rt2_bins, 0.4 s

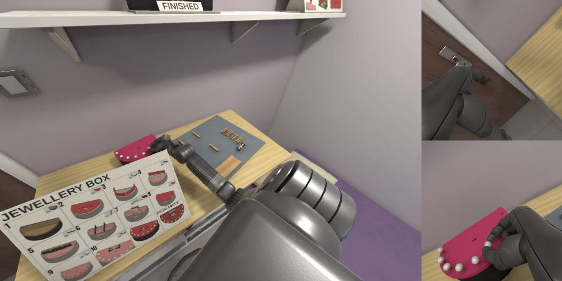R 603 -214 100, 62 67 -41, 74 -67 1, 2, tips 16 35 123, 16 60 125, 6 44 67, -10 42 59, -22 41 53. L 658 378 280, -1 0 -100, -89 45 1, 96, tips 15 13 123, 23 -104 125, 6 -106 126, -10 -40 66, -21 -39 59. Base. Head -47 43. Camera 62 -60 628, 47 -54 -70, -73 -68 2

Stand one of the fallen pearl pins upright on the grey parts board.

0 128 128 128 128 128 128 255 128 128 128 128 128 128 128 128 129 128 128 129 128 128 129 128 128 128 128 128 128 0 128 128 128 128 128 128 128 128 128 128 128 128 128 128 128 128 128 128 128 128
